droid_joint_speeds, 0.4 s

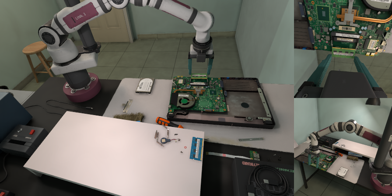R joints -74 65 54 -6 70 70, 101 542 38, -19 8 -98, -37 -93 0, 67. Camera 688 275 513, -72 2 -69, 17 98 -14

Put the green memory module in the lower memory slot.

[0.03, 0.00, 0.02, 0.01, -0.02, -0.03, 0.29]
